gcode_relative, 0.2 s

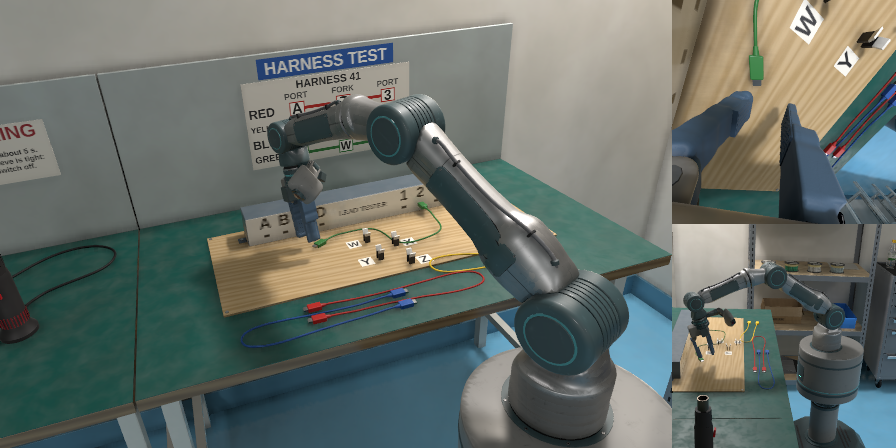R 626 229 65, -27 -6 -96, -94 -21 27, 39. Base. Camera -435 517 679, 84 -28 -47, -35 -94 -7

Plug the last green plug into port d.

G91 G1 X19.9 Y-21.5 Z1.4 A-0.1 B-0.4 C6.7 S39.5
